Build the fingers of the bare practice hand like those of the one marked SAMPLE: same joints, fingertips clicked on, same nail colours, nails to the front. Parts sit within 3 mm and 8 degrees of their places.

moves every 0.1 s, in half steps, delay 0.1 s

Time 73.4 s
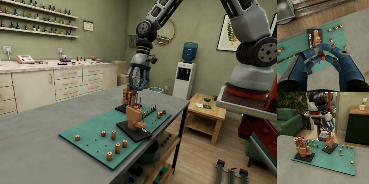C517 R500542410491596473424476440000t518493646i518506646m482513646r482489645e565409424

R502520498
R502522498
R502526498m500493498
R502528496
R500528496
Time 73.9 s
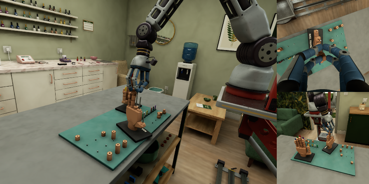C517 R500544410490596473424476440000t518493646i518506646m482516647r482492643e564410424

R500532496
Rr500499503
R497524494
R495512495
R496500496
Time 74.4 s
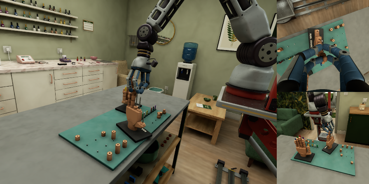C517 R501546411490596474424476440000t518493646i518506646m482518647r482493640e564410424

R498494496
R498492498
R500494498
hold
R500500500
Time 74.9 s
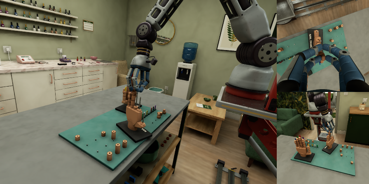C517 R500544410491596473424476440000t518493646i518506646m482514647r482488645e564409424

hold
hold
hold
R500498500
R500494500
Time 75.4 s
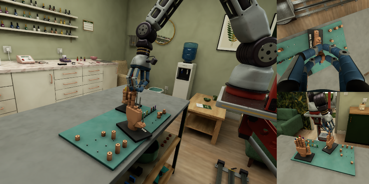C517 R500544410491596473424476440000t518493646i518506646m482513647r482488645e564409424

R500486500t500500499i500499499m500496499r500502500
R500480500t500497500i500503500m500498500r500501500
R503474506500504500500t500495501i500506501m500501501r500500501
R503472512500508498500i500506501m500502501
R508482519498518496500
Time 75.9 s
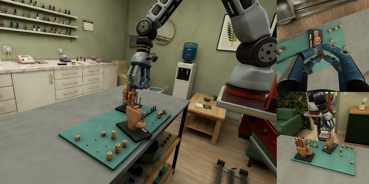C517 R500540410491596473423476441002t518490646i518508646m482511646r482488646e567407424

R511496525495526493500t500499500i500502500
R513506529495532493500
R511510527495536493500
R509512525495536493500
R507514523495536493500
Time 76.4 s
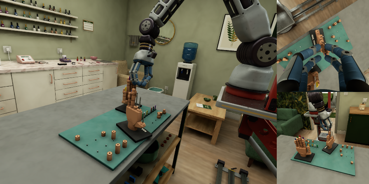C517 R503538416490595472411478460009t518488647i518512647m482512647r482488647e569406428

R507514523495536493500
R508514521495536491500
R507514523493536491500
R507516521493536493500
R507516523495534493500
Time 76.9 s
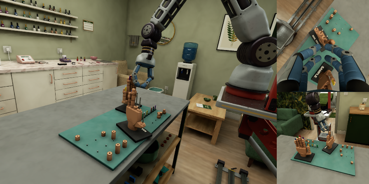C517 R505542423487595470401485495009t518488647i518512647m482512647r482488647e568407432

R507518523495534493500
R507522523495536493500
R509526523495536493500
R509530525495536493500
R509538527495534493500
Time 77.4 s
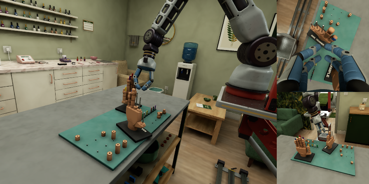C517 R506547428484594470403491523009t518488647i518512647m482512647r482488647e567409435

R510552531495534493500
R512568533495534493500
R512586531497528492500
R511594525498518496500
R506592517
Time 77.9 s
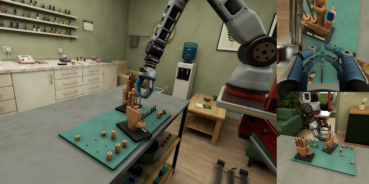C517 R509564436482594471414500551009t518488647i518513647m482512647r482488647e556421444

R505580511500502500500
R502560504
R500540502
R500522500
R500512500
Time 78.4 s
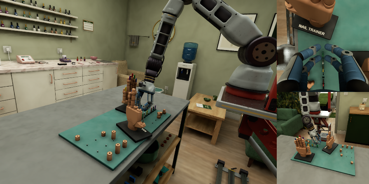C517 R510581438482594471415500553009t518488647i518513647m482512647r482488647e548432448

hold
R500502500
hold
hold
hold
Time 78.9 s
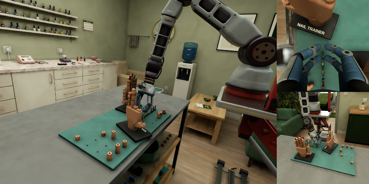C517 R510582438482594471415500553009t518488647i518513647m482512647r482488647e548432448

R500516498500502500500
R498530498t500502500i500498500m500498500r500502500
R500532498500502498500t500505500i500495500m500495500r500506500
R500518498t500505500m500495500
R500508498t500505500i500495500m500494500r500506500
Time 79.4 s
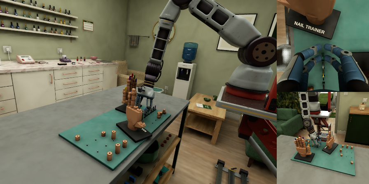C517 R510587438482594471416501554002t518492647i518509647m482509647r482491647e545436449

Rt500502500m500497500r500502500
Rt500503498i500495498m500494497r500506497
Rt500506496i500490495m500489494r500511494
Rt500508496i500488494m500486493r500514493
Rt500502499i500497498m500495498r500505498
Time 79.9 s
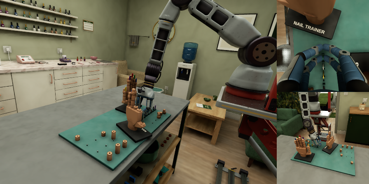C517 R510587438482594471416501554000t518494646i518506646m482507646r482493647e545437449

Rm500496498
R500494500t500501499i500498499
R500482500
R500462500
R498442500
R496420496500498502500i500497499
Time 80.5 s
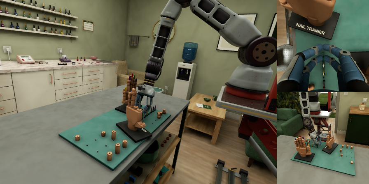C517 R510582438482594471416500554000t518493646i518507646m482508647r482493647e547434448

R495404491500494500500
R494396483500486500500
R491398477500478500500
R489410473498470500500
R489428471498464498500
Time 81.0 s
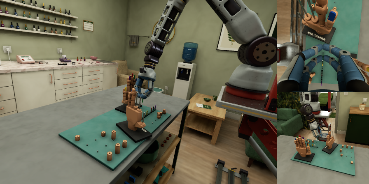C517 R508558434485594470410500544000t518493646i518507646m482508647r482493647e559416442

R489446473500462498500
R491458475500462500500
R491466475500460500500
R491474477498460500500
R491478477498462500500
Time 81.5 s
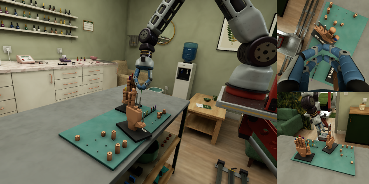C517 R506545427497594466400500508000t518493646i518507646m482508647r482493647e564411436

R492480479500462500500
R491482477500462500500
R492484479500462500500
R492482479500462500500
R492480479500462500500
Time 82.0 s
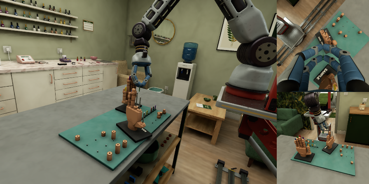C517 R505540422507594467402500479000t518493646i518507646m482508647r482493647e563411433

R491480475498462500500
R489480475498462500500
R489480475500464500500
R489480475500468500500
R489484477500474500500
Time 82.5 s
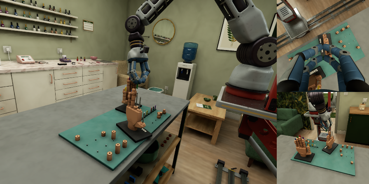C517 R502535416518594471414500448000t518493646i518507646m482508647r482493647e561412428

R492488483500482498500
R492492487
R495494491500498500500
R497498492
hold
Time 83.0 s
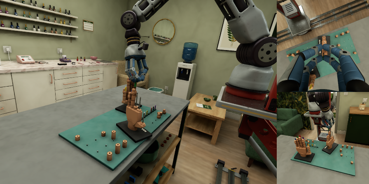C517 R501532412521594473421500439000t518493646i518507646m482508647r482493647e560413425

hold
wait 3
R504502502498494502500
R506506501496490504500
R504512500496492504500
R500516498
